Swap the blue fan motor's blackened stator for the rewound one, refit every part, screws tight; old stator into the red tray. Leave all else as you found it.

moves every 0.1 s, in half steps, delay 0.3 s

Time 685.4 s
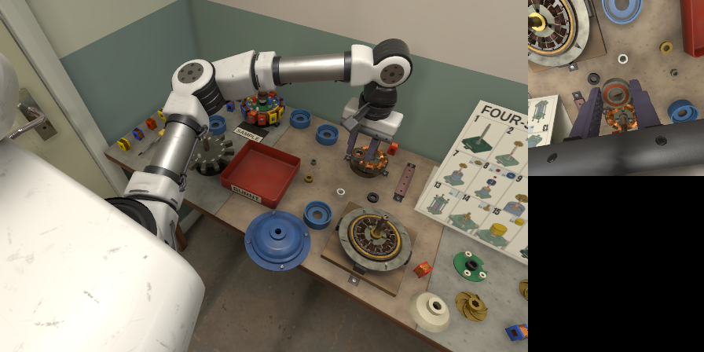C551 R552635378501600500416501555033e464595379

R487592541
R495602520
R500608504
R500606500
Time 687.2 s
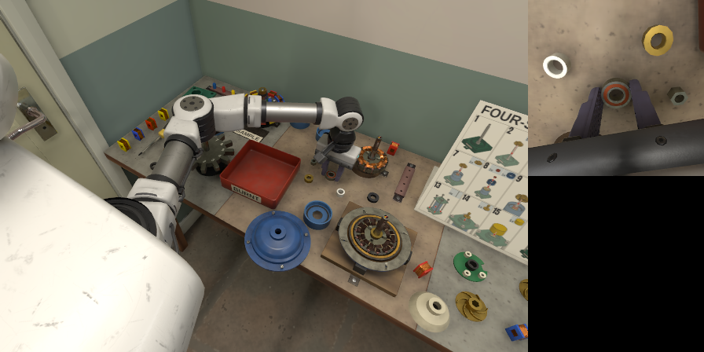C551 R549679390500600500416500554044e458617383

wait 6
R500486500
R500468500
R500438500
R500414500
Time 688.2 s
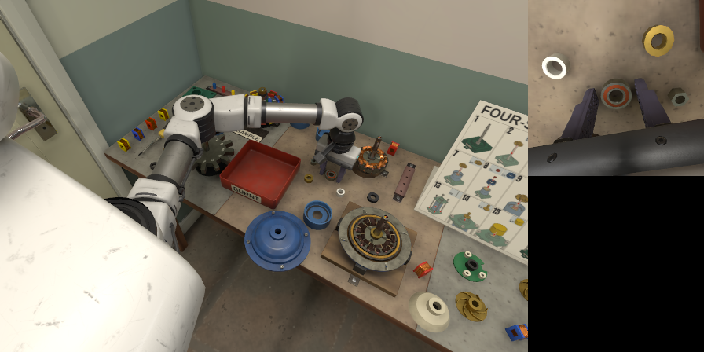C551 R549678390500600500416500555045e458617383

R500394502
R500388500
R505390488
R510396473500500502495
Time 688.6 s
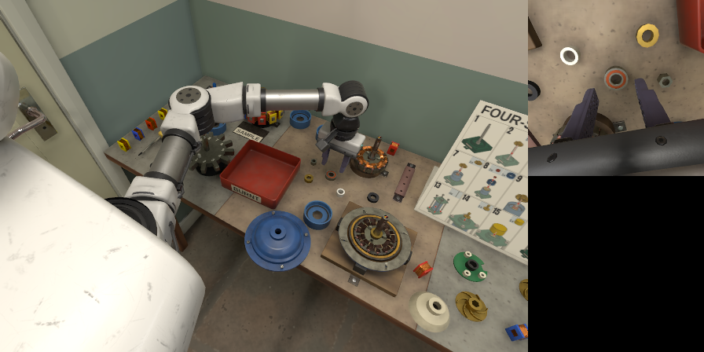C551 R549659390500600500416500554045e458609382

R518416445
R523438419500500500500
R526468404
R531488396
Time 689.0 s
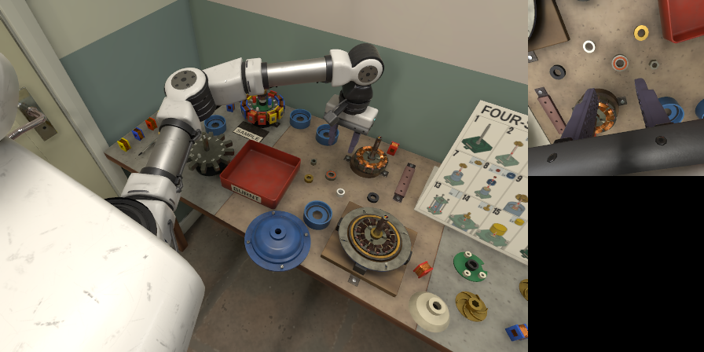C551 R551640382500600500416500555040e461598380

R533498392
R533498390
R531500392
R531502392
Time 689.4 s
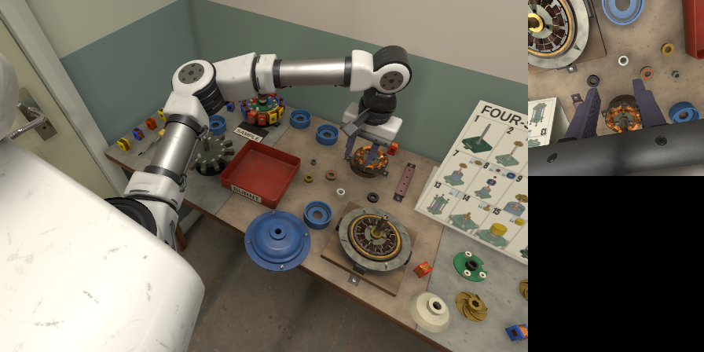C551 R556637363500600500416500554040e468594378

R529514398
R526532408
R516566443500500500500
R506594476
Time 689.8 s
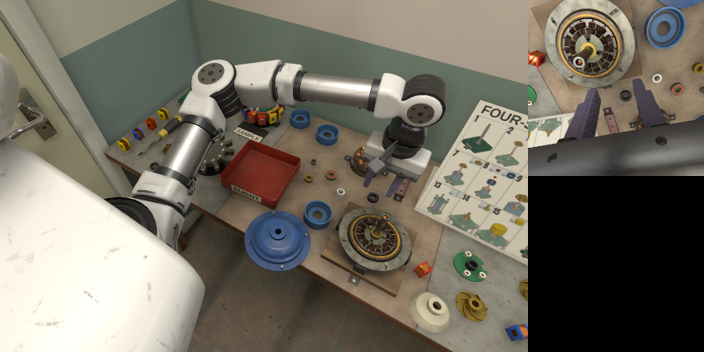C551 R562638341500600500416500554040e479592374

R500596496
R500582500
R500558500
R500538500500500500483
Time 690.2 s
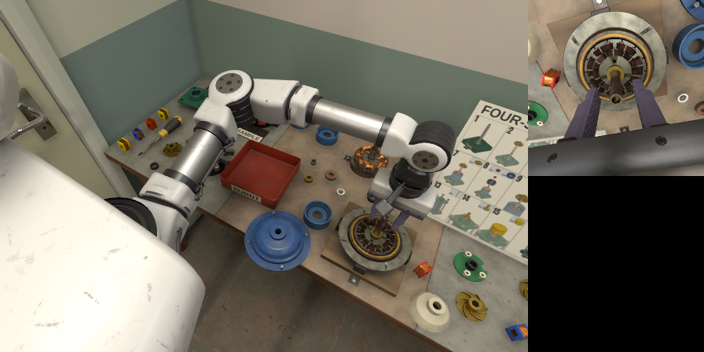C551 R564654333500600500416500554040e483599374

R500520502
hold
hold
hold
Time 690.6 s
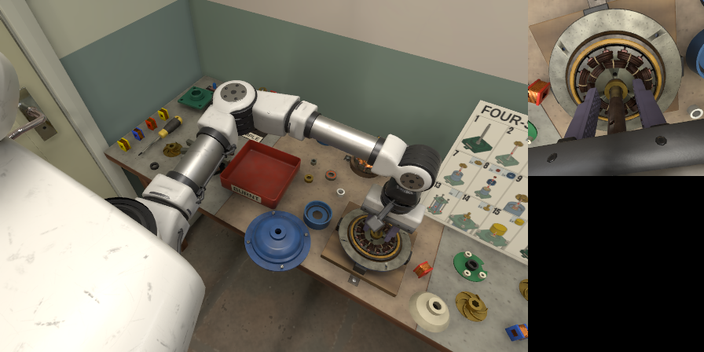C551 R564664333500600500416499554040e484604374

R500500500
hold
R500500500500500500495
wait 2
R500490500
R500476500
R500456500
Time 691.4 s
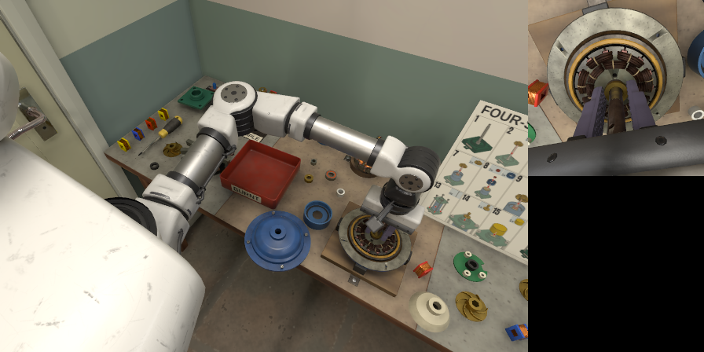C551 R564664333500600500416500554026e484604375

R500442500
R500434500
R500432502
R502428506
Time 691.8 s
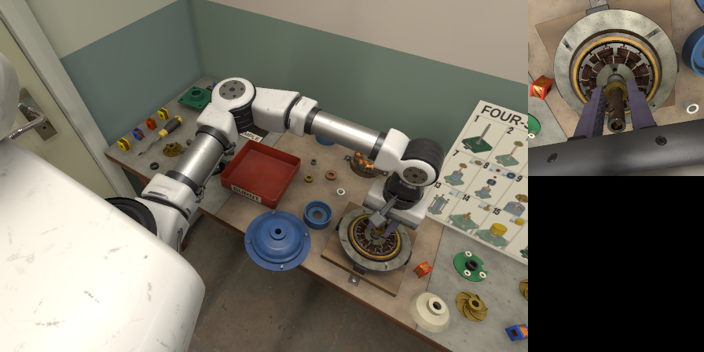C551 R564654333500600500416500554026e483600374

R503430518
R511450553
R516476585
R521496606
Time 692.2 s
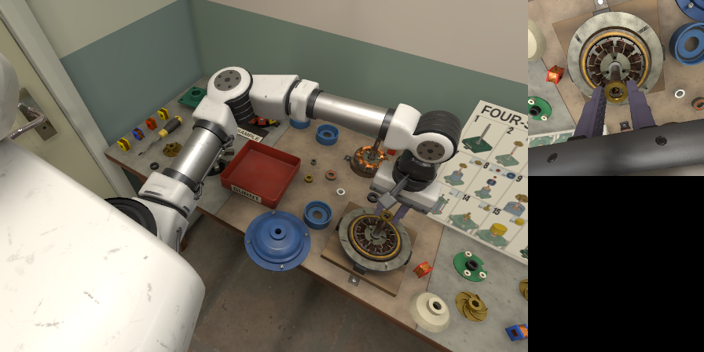C551 R565641335500600500416500554026e483593372

R521502610
R521502608
R521500608
R523502608
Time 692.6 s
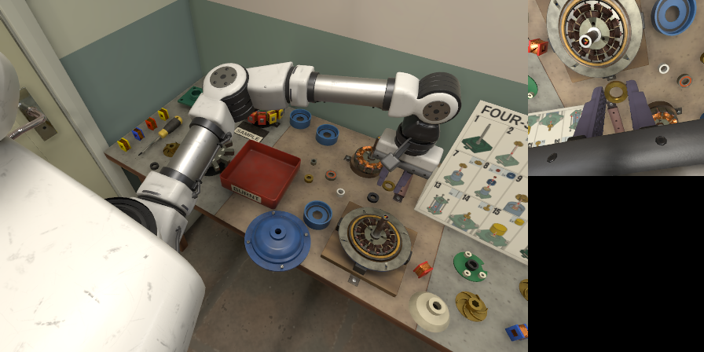C551 R569638357500600500416500554026e481594373

R523502608
R523502608
R521500606
R521500600
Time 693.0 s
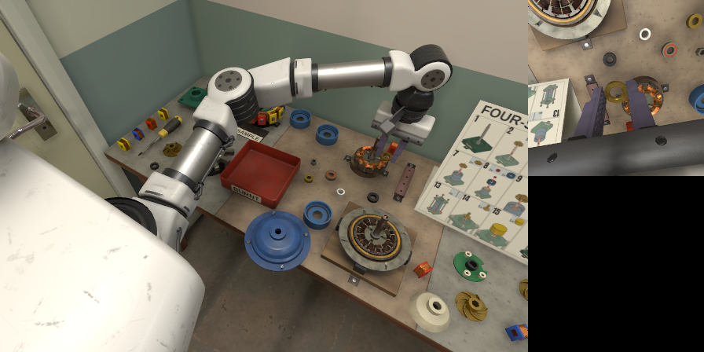C551 R574638377500600500416500554026e485596372

R520502590
R514504567
R509506541
R505504518
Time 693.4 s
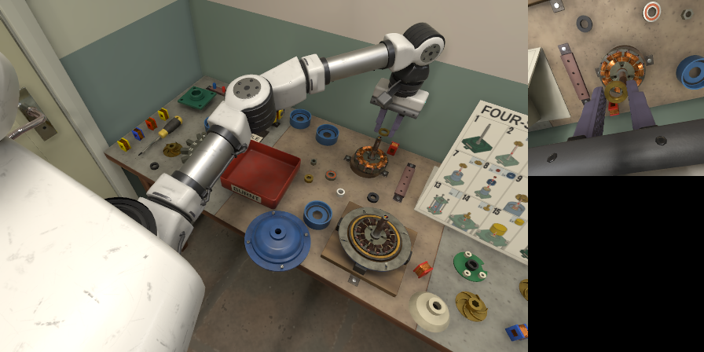C551 R578638397500600500416500554026e495597367

R504502506500500500500
hold
hold
R500514494
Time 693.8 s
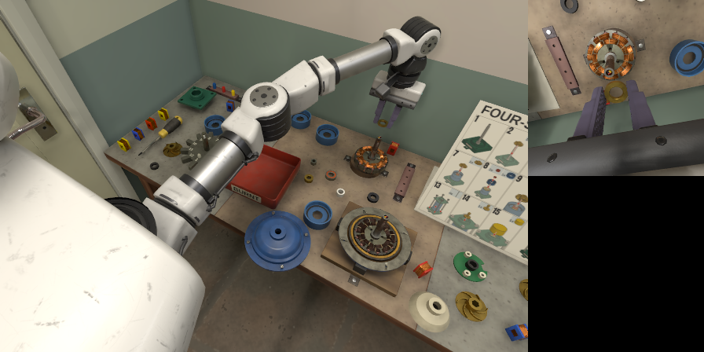C551 R579638403500600500416500554026e500598364

R501528488
R501542484
R503544484
R503536488
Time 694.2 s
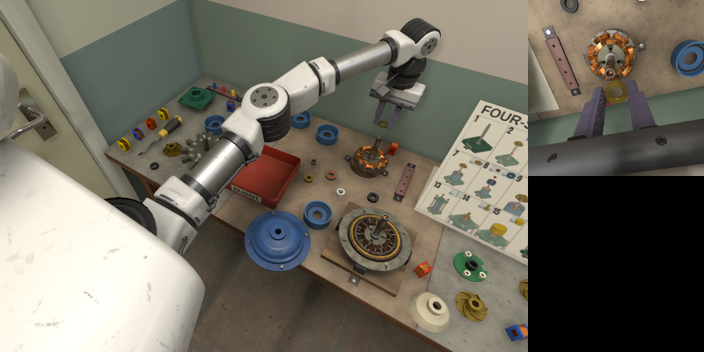C551 R580641402500600500416500554026e498599365

R500522496
R500512500
R500514500
hold
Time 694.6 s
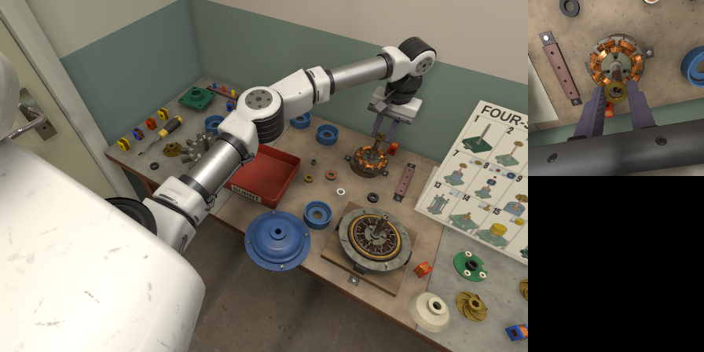C551 R580648400500600500416500554026e496602367

R502506500
hold
hold
R502516500
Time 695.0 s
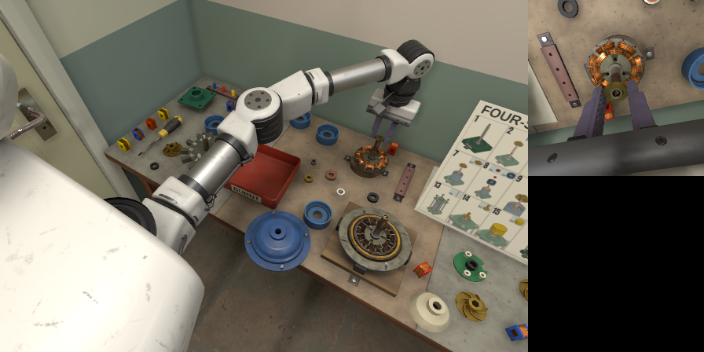C551 R580649400500600500416500554026e496603368

R502530500
R502546500
R502548500
R502550500
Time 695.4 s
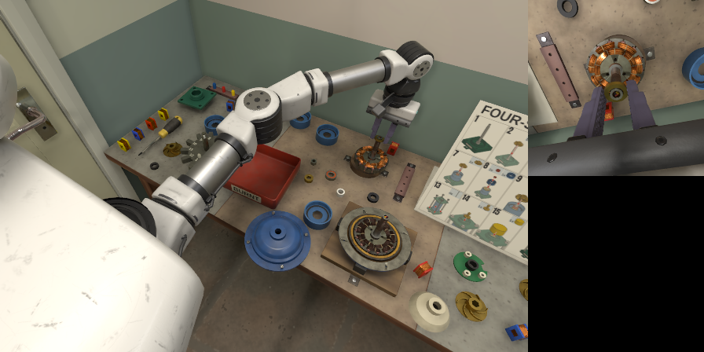C551 R580653400500600500416500554026e495605368

R500550500
R500542500
R500532500
R500522500
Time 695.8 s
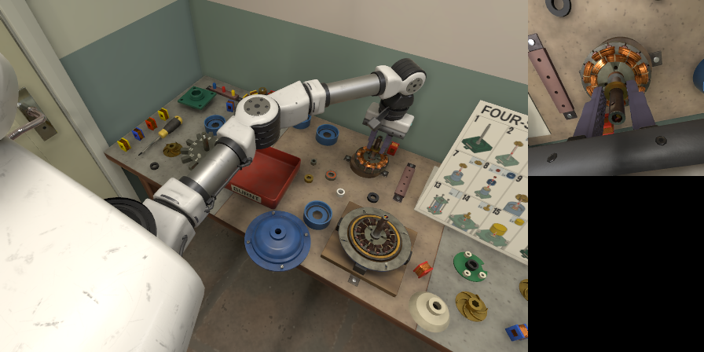C551 R580662400500600500416500554026e495609369

R500516500
R500512500
R500512500
hold
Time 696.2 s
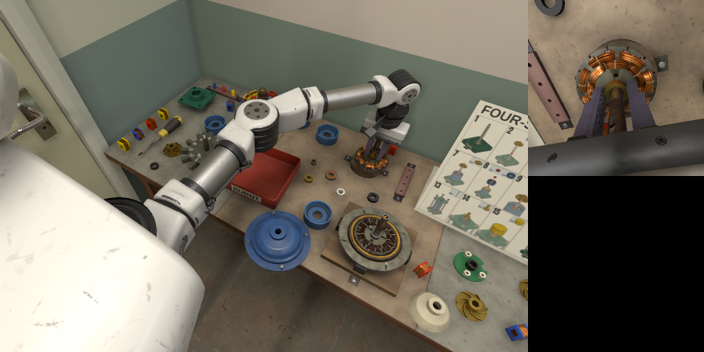C551 R580667400500600500416500554026e494612370

hold
R500508500500500502512
R500506500
hold
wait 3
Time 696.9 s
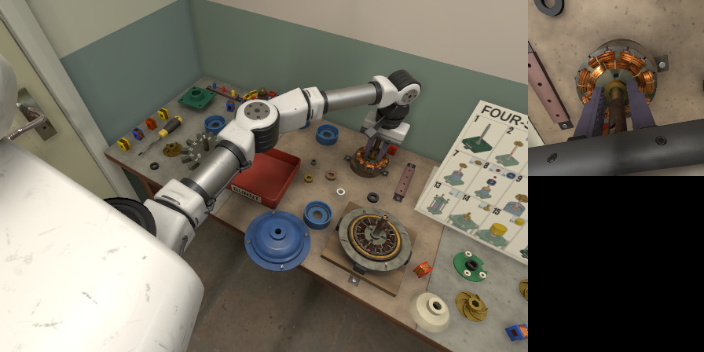C551 R580667400500600500416500554026e494612370

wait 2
R500492500
R502474500
R502444500
R500418498
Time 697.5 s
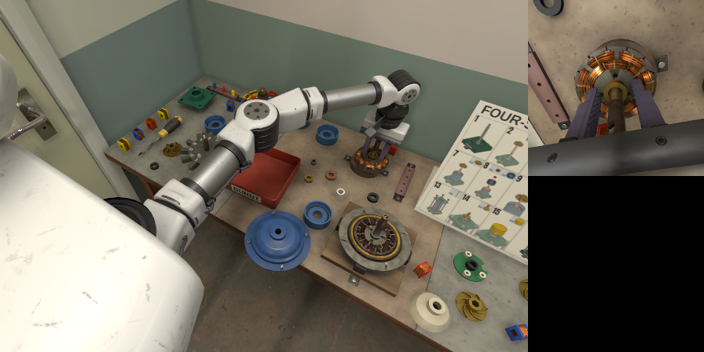C551 R580667400500600500416500554038e494612370

R498402498
R498400494500500500490
R494412468
R488430437
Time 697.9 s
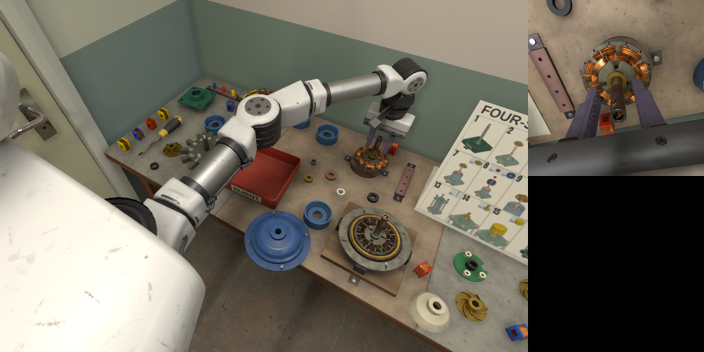C551 R580652400500600500416500554038e496604368

R480460414
R476484402
R477500398498500500500
R477500394
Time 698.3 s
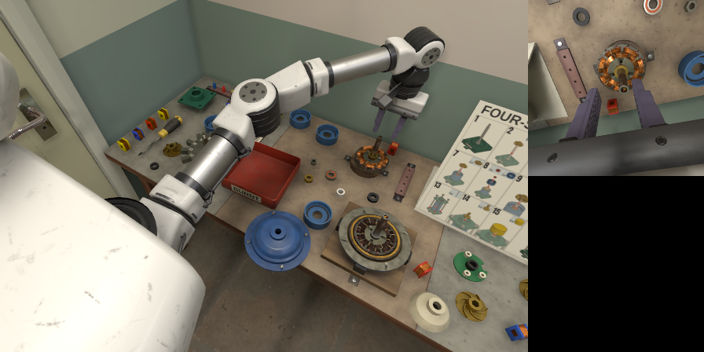C551 R578638391500600501416500554029e490596369

R477500394
R477500394
R479502394
R479502394
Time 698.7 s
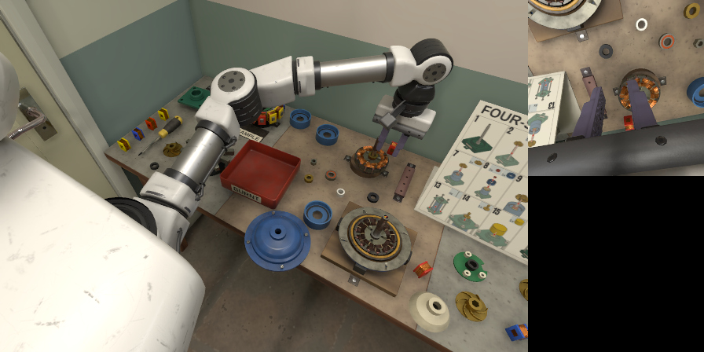C551 R572637367500600500416500555028e483594373

R477500394
R479506398
R483536421
R489568449500500500500
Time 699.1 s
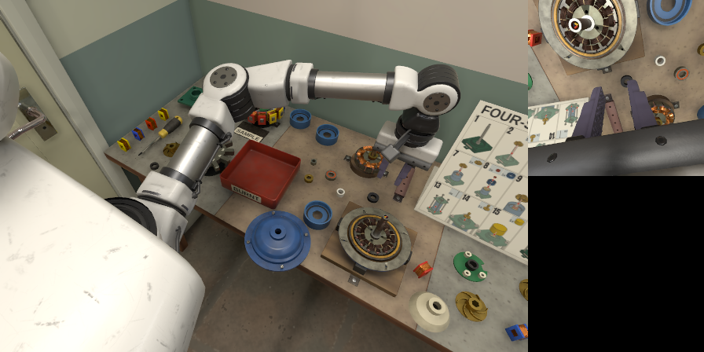C551 R567637345500600500416500554028e482593373

R495580478
R499570492
R498552498
R500536500500502500472
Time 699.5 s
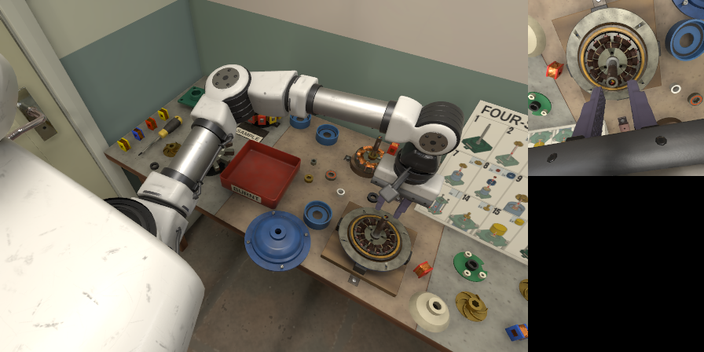C551 R564648333500600500416500554028e483597373

R500518500
R500508500500500500500
hold
hold
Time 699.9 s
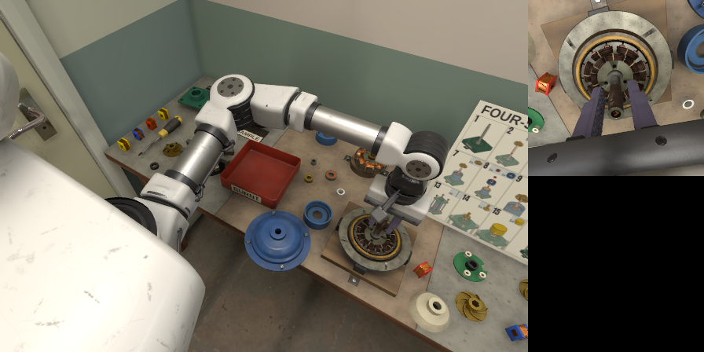C551 R564656333500600500416500555028e483600374

hold
hold
hold
R500494502
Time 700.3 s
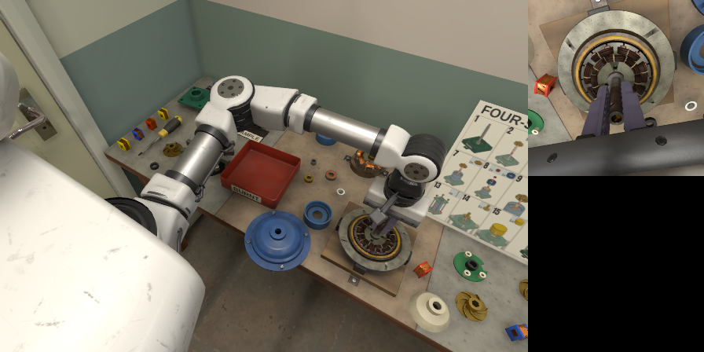C551 R564656333500600500416500555014e483601374

R500486502
R500478502
R500470502
R500462502
R498452500
R498444500
R498442500
